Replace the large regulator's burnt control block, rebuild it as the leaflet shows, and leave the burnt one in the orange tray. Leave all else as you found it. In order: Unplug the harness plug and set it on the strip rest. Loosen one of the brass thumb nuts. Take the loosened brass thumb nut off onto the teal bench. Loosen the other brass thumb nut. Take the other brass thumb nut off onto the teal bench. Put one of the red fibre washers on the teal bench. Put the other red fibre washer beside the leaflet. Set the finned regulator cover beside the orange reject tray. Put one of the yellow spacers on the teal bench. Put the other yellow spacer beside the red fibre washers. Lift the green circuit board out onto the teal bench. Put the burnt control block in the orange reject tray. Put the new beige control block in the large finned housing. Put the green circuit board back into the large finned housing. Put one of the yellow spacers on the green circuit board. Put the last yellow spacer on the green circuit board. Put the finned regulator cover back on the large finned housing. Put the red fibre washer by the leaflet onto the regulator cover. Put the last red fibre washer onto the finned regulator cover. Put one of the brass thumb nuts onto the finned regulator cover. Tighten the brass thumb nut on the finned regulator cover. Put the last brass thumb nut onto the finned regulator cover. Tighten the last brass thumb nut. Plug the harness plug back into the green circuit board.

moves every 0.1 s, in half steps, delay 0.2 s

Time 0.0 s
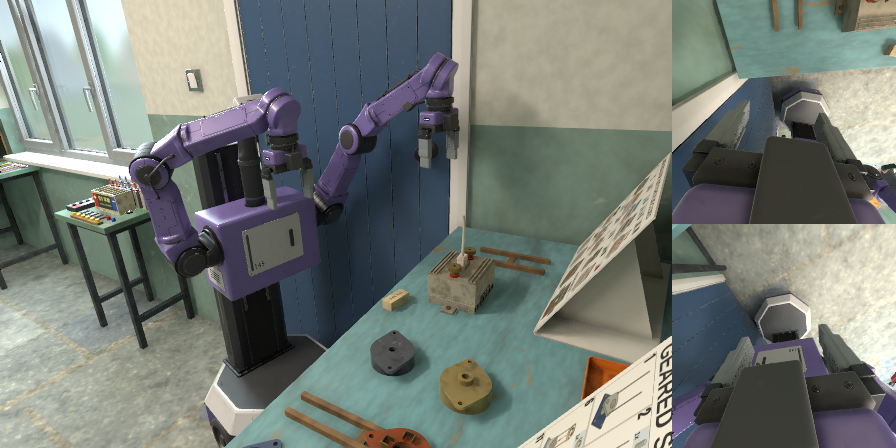C522 R465590504500600500423500436094e385562508 L559580532500600500423500436094e509571582

hold
R500498500 L500498500
R500490500e500490500 L500490500e500490500
R500480500e500480500 L500480500e500480500
R500470500e500468500 L500468500e500468502
R498462500e500460500 L500460500e500460500
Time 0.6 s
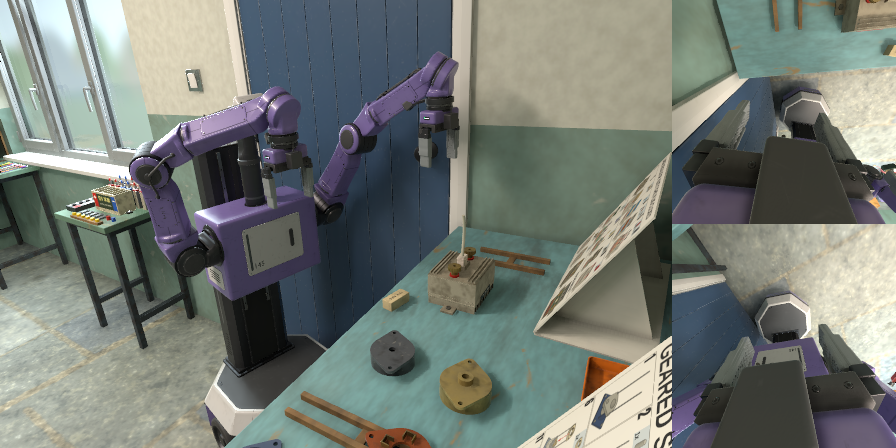C522 R465589504500600500423500436094e385562508 L559579532500600500423500436094e509570582

R500452500e500454500 L500452500e503456496
R500444500e504452503 L500442500e499454494
R500442500e504450503 L500440500e497452493
R500444500e502448502 L500442500e496450497
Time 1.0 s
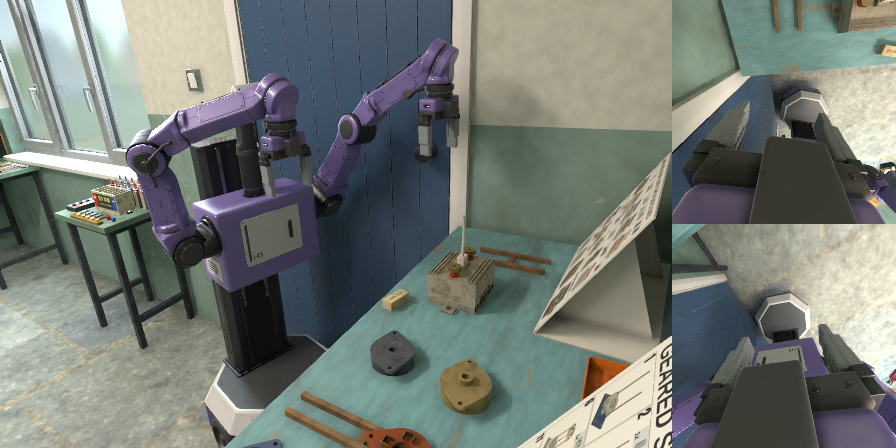C522 R465581504500600500423500436094e385554508 L559571532500600500423500436094e509563582

R500446502e502450502 L500444500e500450500
R500448500e500450500 L500448498e502450502
R500446500e500450502 L500446500e500450500
R500448500e500450500 L500446500e500450500
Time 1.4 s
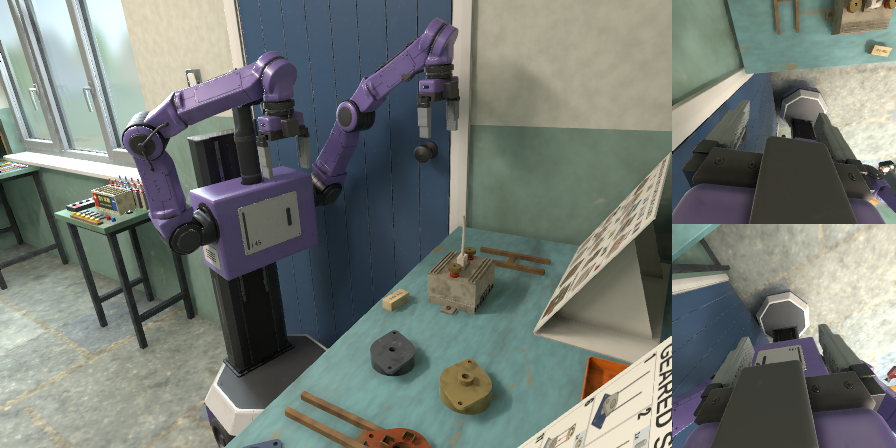C522 R465570504500600500423500436094e386544509 L559560532501600499423500436094e509553581

R500448500e500450500 L500446500e500450500
R498450500e500450500 L500446498e500450500
R500448500e500450500 L502448498e500450500
R500448500e500450500 L500448498e500450500
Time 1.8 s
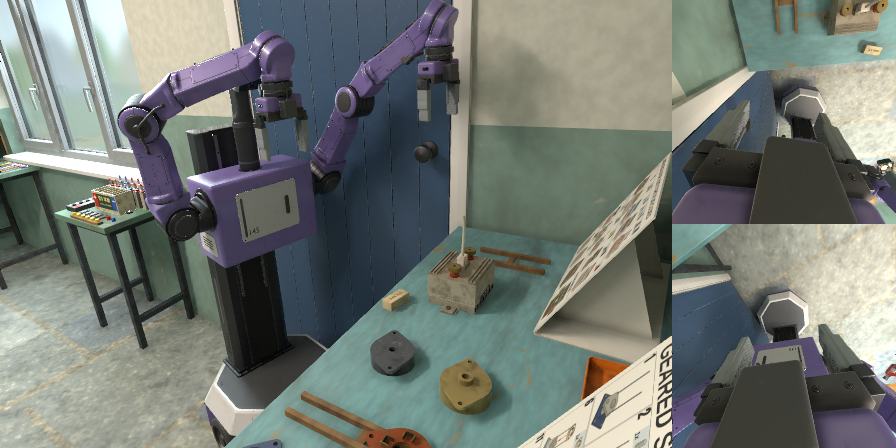C522 R465560504500600500423500436094e386534509 L559550532501600499423500436094e509543581

R500448500e500450500 L500448500e502450502
R500448500e500450502 L500444500e500450502
R500448500e500450500 L500446500e500450500
R500448500e500450500 L500446500e500450500
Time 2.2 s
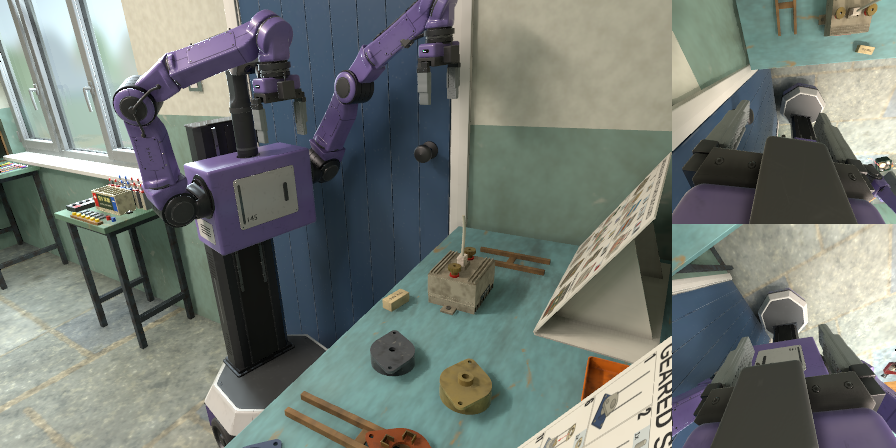C522 R465550504500600500423500436094e386524508 L559540532501600500423500436094e509533581

R500448500e500450500 L500448500e500450500
R500450500e500450500 L502448500e502450500
R500448500e500450502 L500446500e500450500
R498448500e500450502 L500446500e500450500
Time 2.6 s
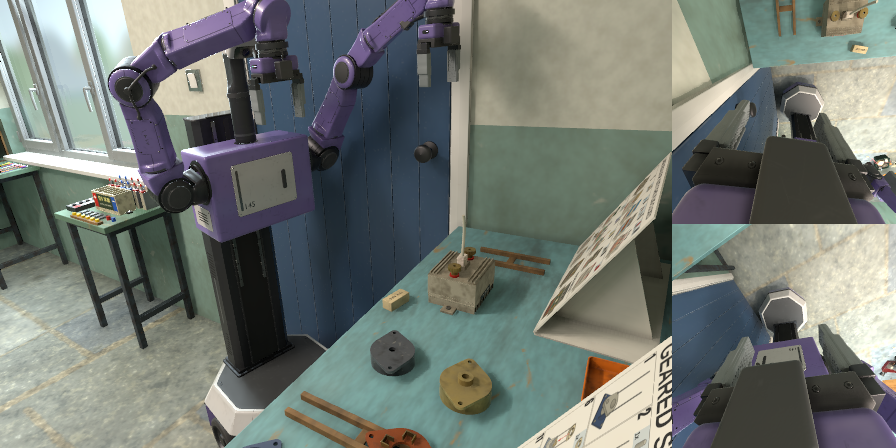C522 R465540504500600500423500436094e386514508 L559530532501600499423500436094e509523581

R500450500e500450500 L500448498e500450500
R500456500e498450498 L500454498e506452503
R500464500e497454495 L500462500e503450509
R500474500e497466495 L500472500e501462506
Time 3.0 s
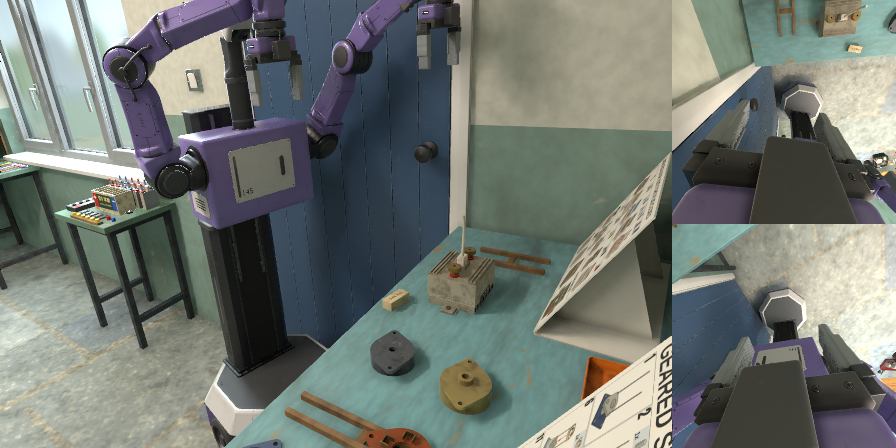C522 R465530504500600500423500436094e386504509 L559521532501600500423500436094e509513581

R500484502e498482498 L500484500e498478502
L500494500
hold
hold
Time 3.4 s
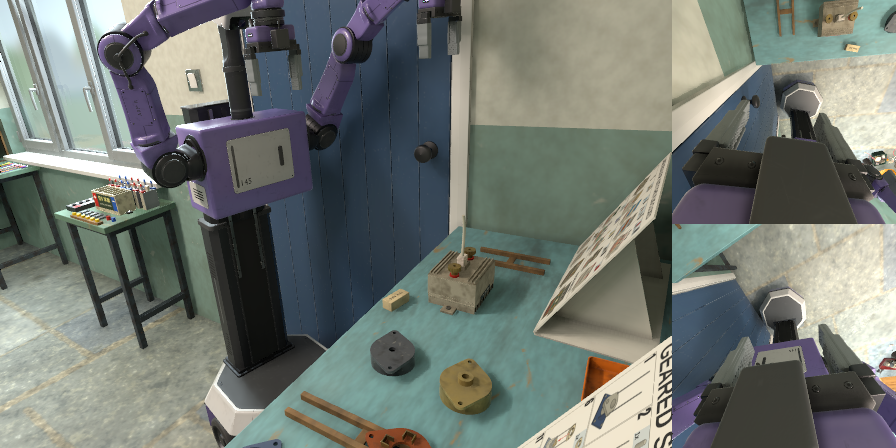C522 R465526504500600500423500436094e385497508 L559516532500600500423500436094e509506582

B501500498
B503500493
B506500484
B510500474
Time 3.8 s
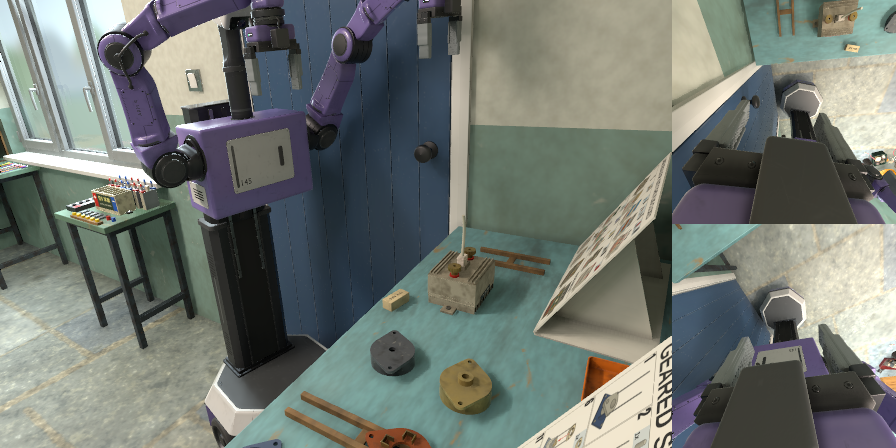C522 R465526504500600500423500436094e385497508 L559516532500600500423500436094e509506582

R499500494 L499500494 B513500466
B517499458
B520499450
B522499443
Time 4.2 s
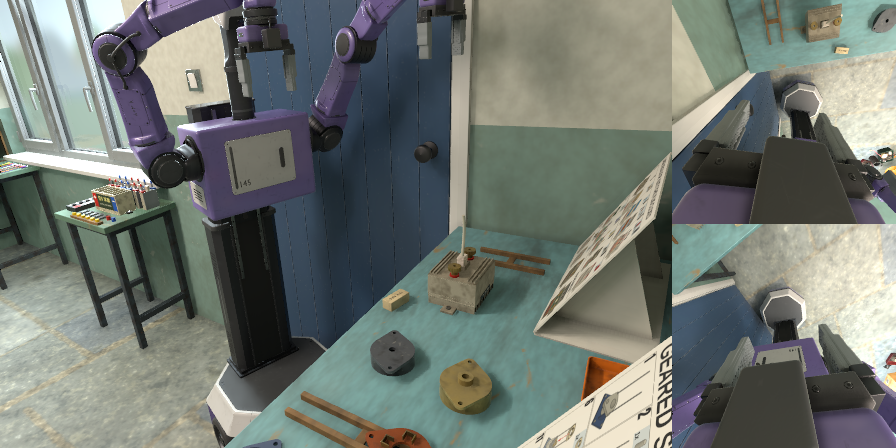C522 R461526497500600500418500443094e382497507 L557516516500600500418500443094e511506573

R498500498 L499500496 B525499437
B527498431
B529498426
R496500497 L496500497 B530498424
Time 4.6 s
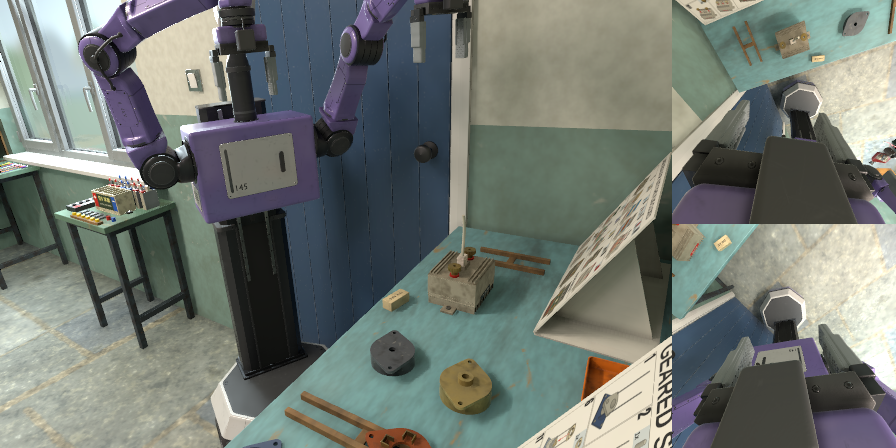C522 R451526483500600500409500458094e376497507 L549516485500600500409500458094e514506550

B532498422
B532497419
B533497417
B532497419
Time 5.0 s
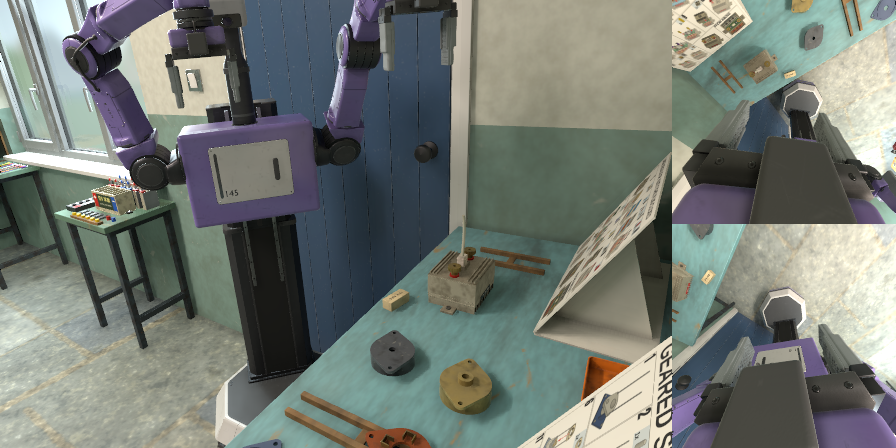C522 R434526467500600500402500481094e367497508 L530516446500600500402500481094e511506518

B532497421
B531497423
B530498427
B528498431
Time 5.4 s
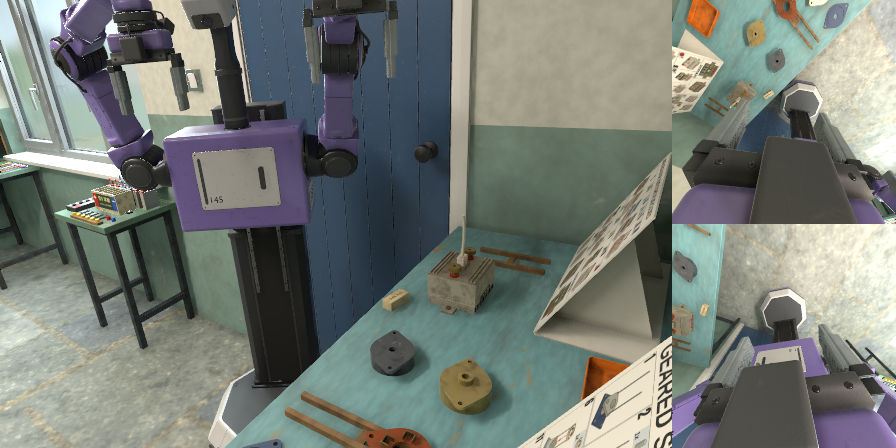C522 R413526455500600500400500506094e358497512 L500516411500600500400500506094e500506486

B526498435
B524498440
B521498447
L502498502 B518499455
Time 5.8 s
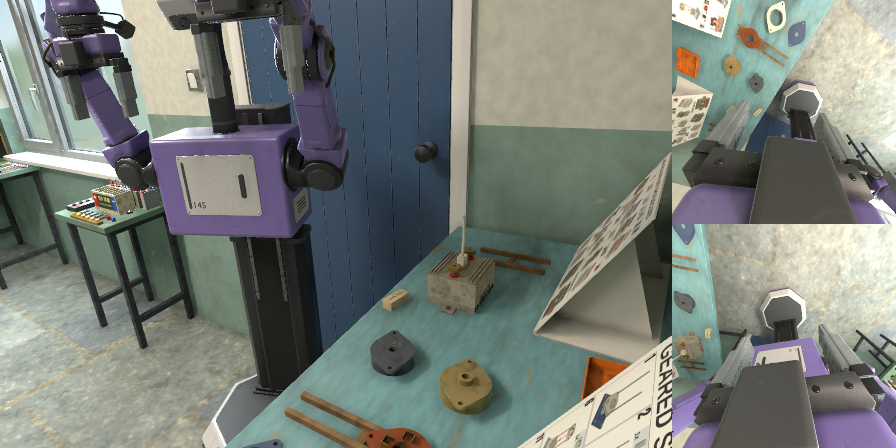C522 R393526450500600500403500526094e351497516 L470516388500600500403500526094e484506460

B515499463
L506498503 B511499470
R504500501 B508499478
B505499488
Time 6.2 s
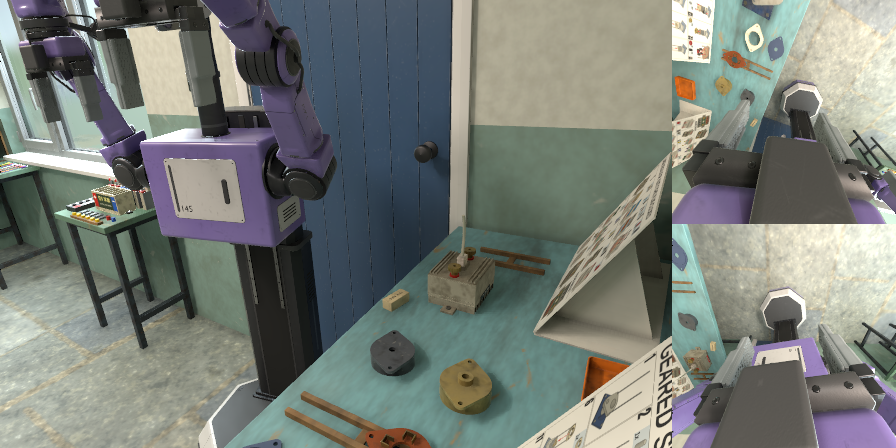C522 R380526448500600500408500538094e347497520 L449516377500600500408500538094e471506446

R504498501 L504500503 B504499497
R504498501 L504500501 B510499507
B522500519
B535500534
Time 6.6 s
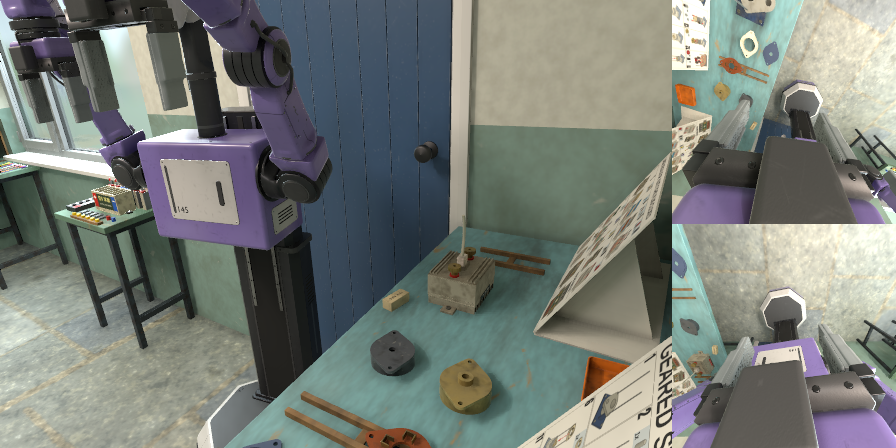C522 R378526447500600500409500541094e346497521 L444516375500600500409500541094e467506442

L498506488 B546501546
B554502554
R503502492 L505504495 B560503559
B563504560
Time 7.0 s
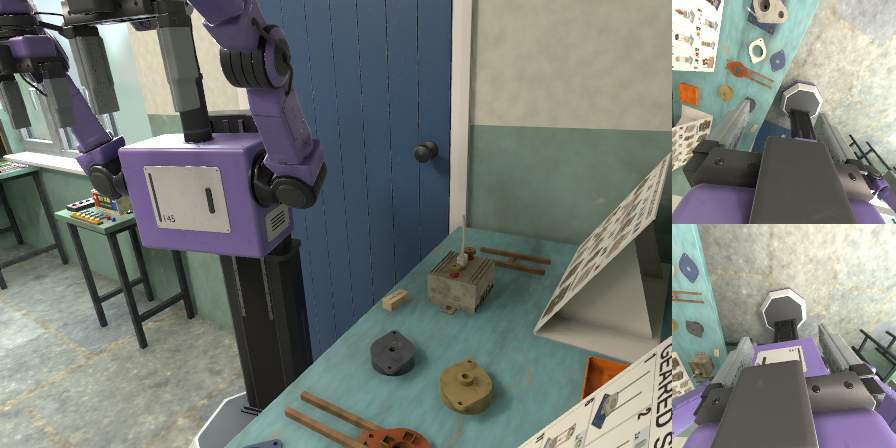C522 R378526428500600500405500532094e341497502 L451515362500600500405500532094e468506433

B562504559
B558504555
B551503548
B542503539
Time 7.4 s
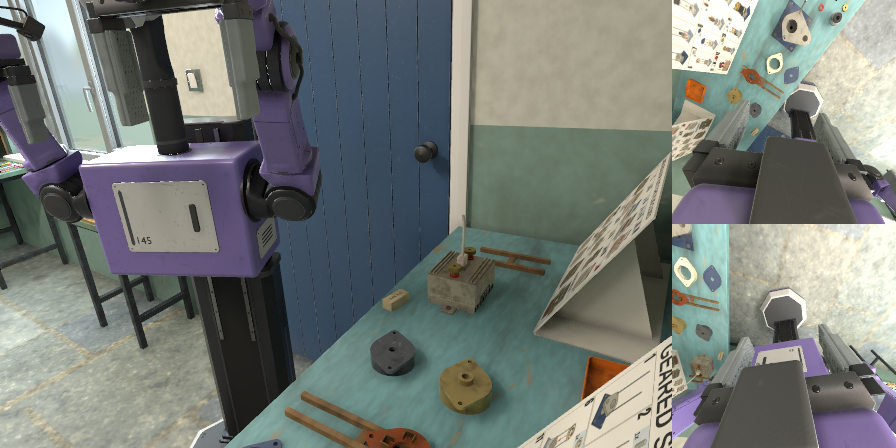C522 R386526396500600500401500516094e337497463 L469516343500600500401500516094e473506416

B531502528
L499494508 B518501514
R496496510 L495494507 B506501504
B500501503
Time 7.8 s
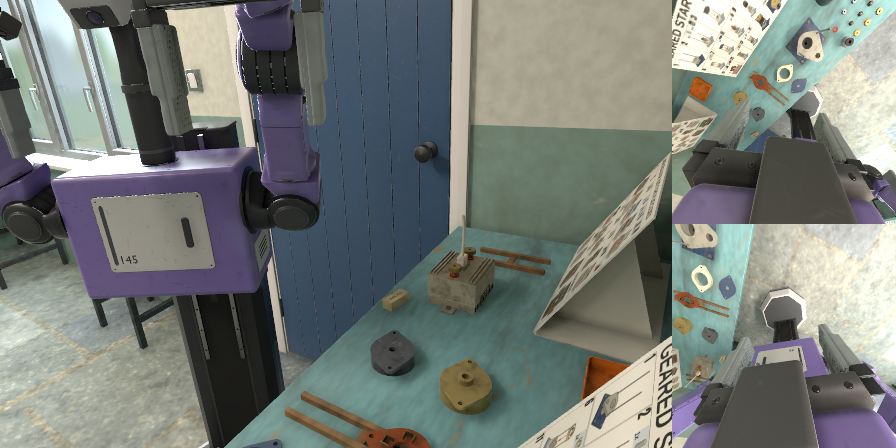C522 R394526376500600500400500505094e338497435 L482516333500600500400500505094e479506405

B499501508
B499501515
B500501522
R505502497 L505504497 B500501528
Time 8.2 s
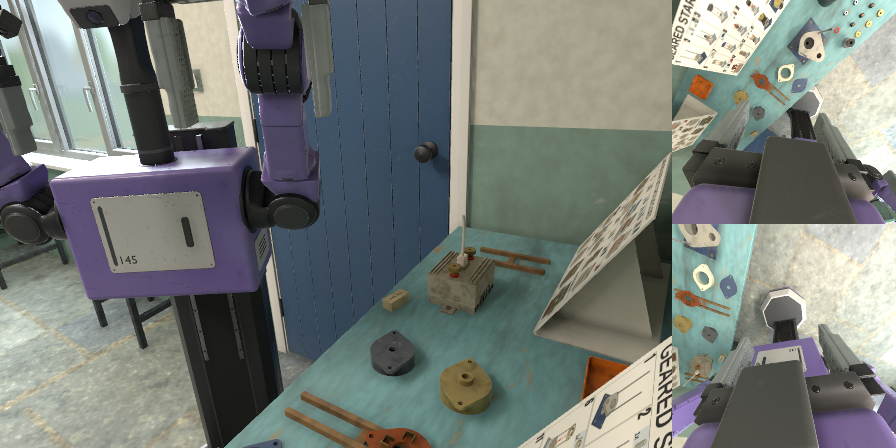C522 R395525377500600500400500503094e338497432 L484515335500600500400500503094e480506405

B500501533
L501498504 B500501537
B500501543
B500501548
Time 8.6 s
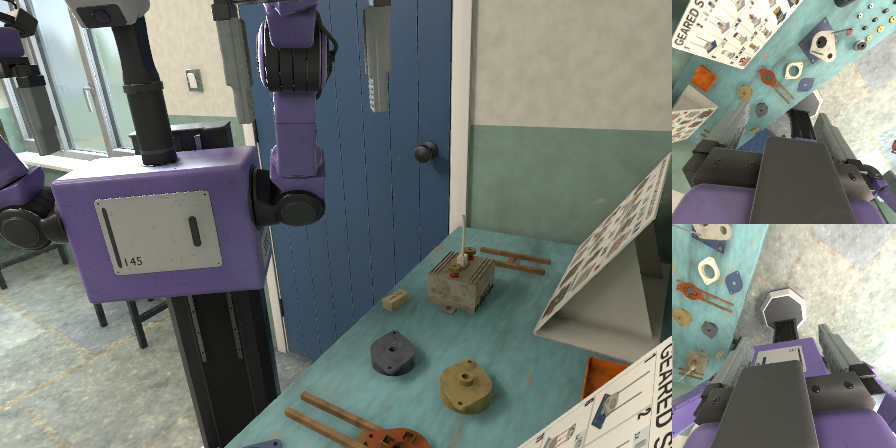C522 R403526375500600500400500494094e341497426 L495516341500600500400500494094e484506410

R502500498 B500501553
B500501556
B500501561
L500500502 B500501565
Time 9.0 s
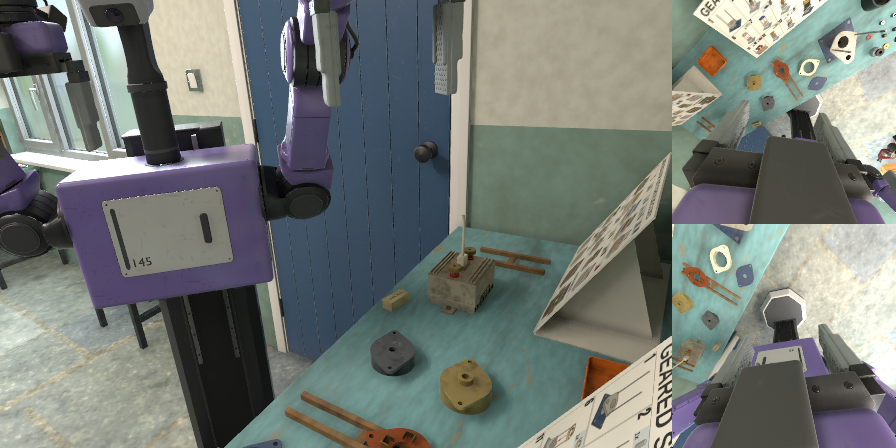C522 R417526374500600500402500480094e347497416 L513516355500600500402500480094e491506421

L502500502 B500501569
B500501572
B499501575
B499501577
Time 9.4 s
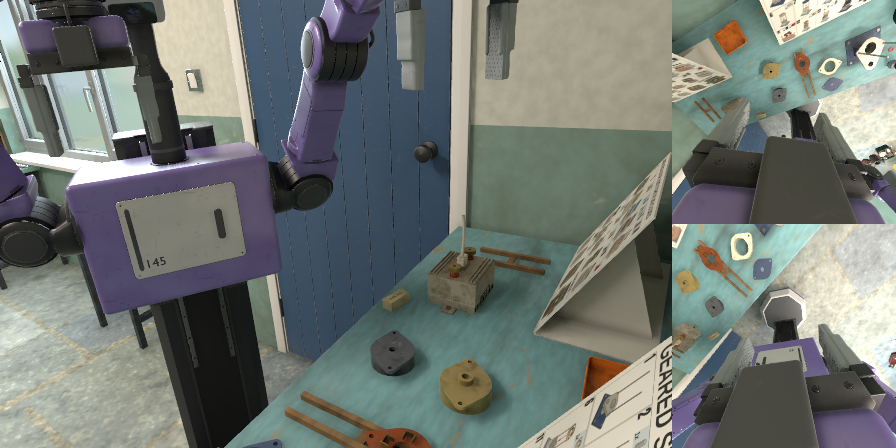C522 R434526376500600500408500461094e358497404 L533516376500600500408500461094e498506437

B500501580
R500500502 B500501582
B499501584
B499502585
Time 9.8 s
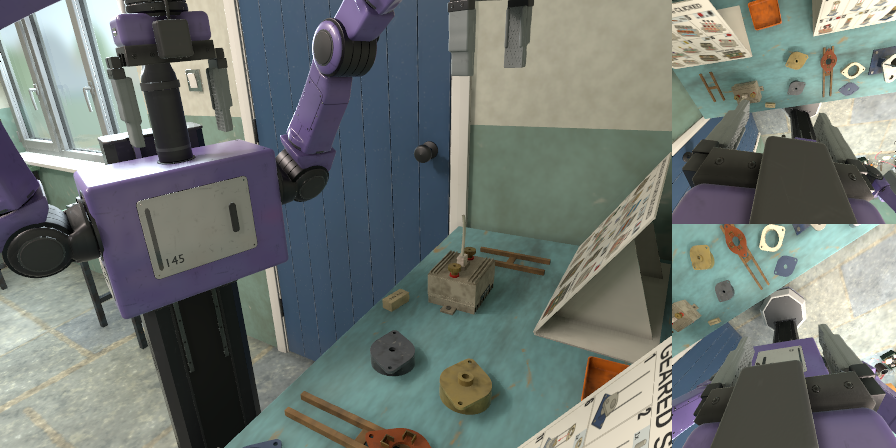C522 R454526384500600500420500440094e373497393 L550516407500600500420500440094e502506457

B499502586
B499502587
B499502587
B500502587
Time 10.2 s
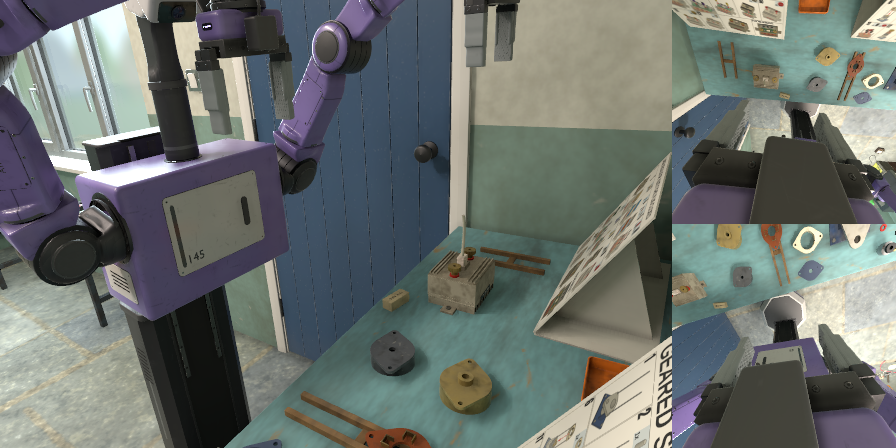C522 R474526397500600500438500422094e392497385 L560516443500600500438500422094e501506479

B499502586
B499502584
B499502583
B499502582
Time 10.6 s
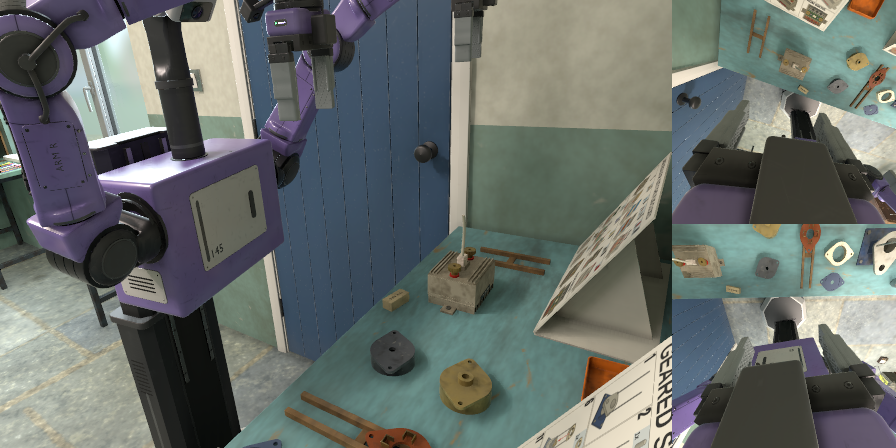C522 R489526414500600500460500408094e414497382 L561516482500600500460500408094e494506501

B499502580
B499502577
B499502574
B499502571
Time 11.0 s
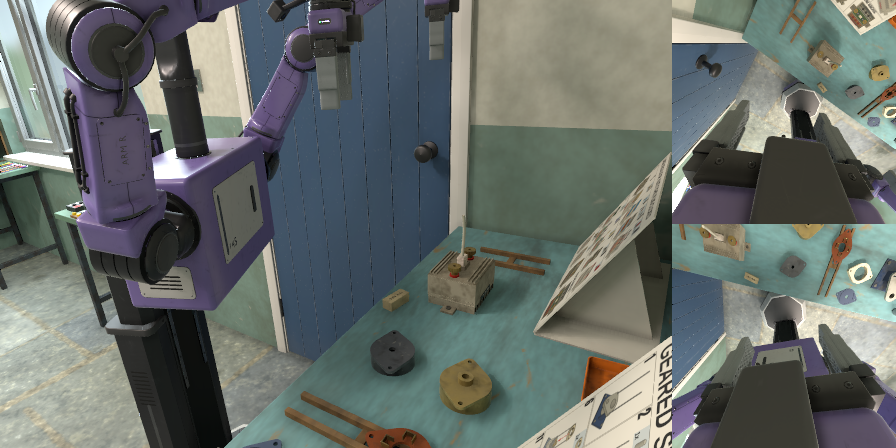C522 R499526434500600500484500401094e434497384 L552516517500600500483500401094e483506520

B499502568
B499502564
B499502560
B500502556
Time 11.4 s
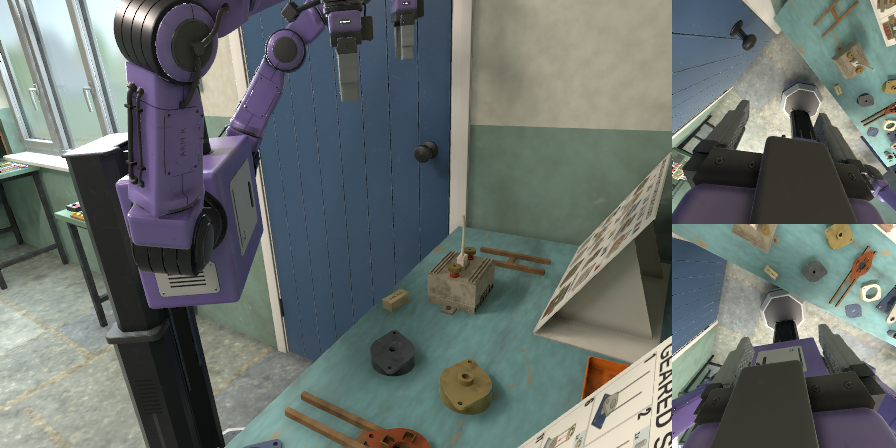C522 R503526452500600500505500400094e450497390 L537516544500600500504500400094e469506533

B500502551
L500500498 B499502545
B499502540
B500502537
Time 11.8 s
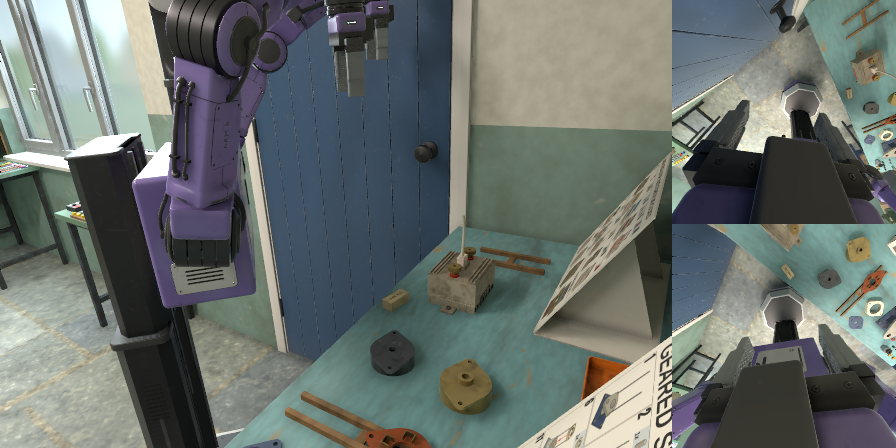C522 R504526467500600500521500402094e463497397 L523516564500600500521500402094e456506542

L500498498 B500502532
R502500498 B499502525
B499502519
B499502514
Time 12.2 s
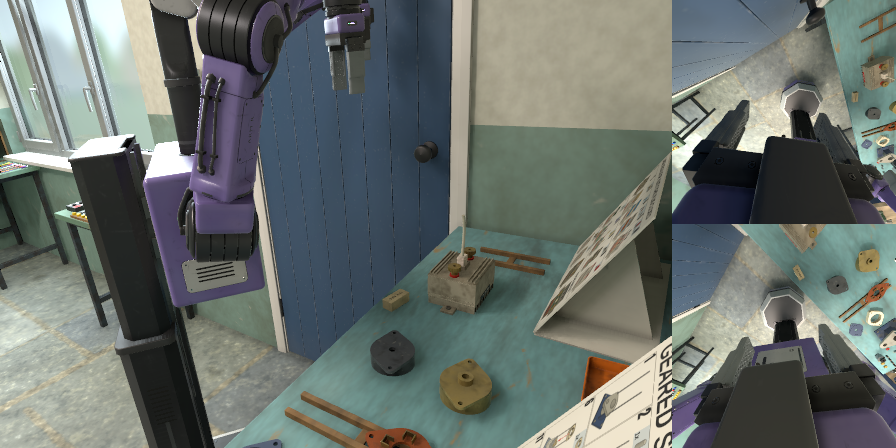C522 R503526477500600500531500405094e470497403 L512516574500600500531500405094e447506546

L501500496 B499502509
hold
hold
hold
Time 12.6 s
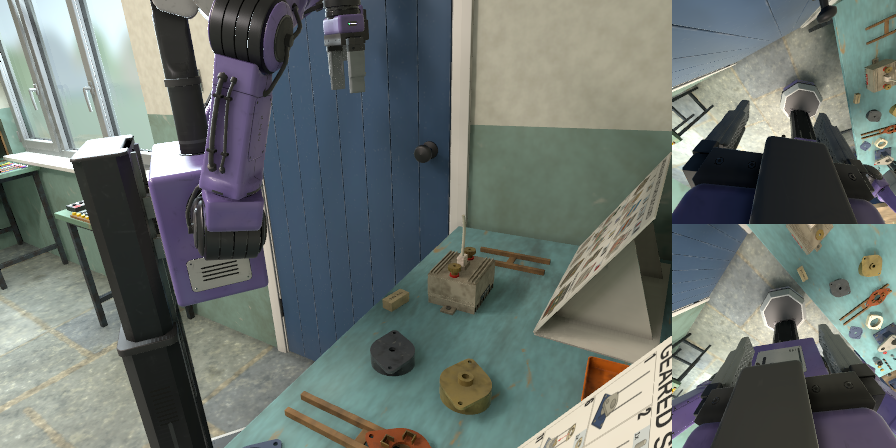C522 R503526480500600500535500406094e472497406 L508516578500600500535500406094e444506547

hold
L500498500
hold
hold
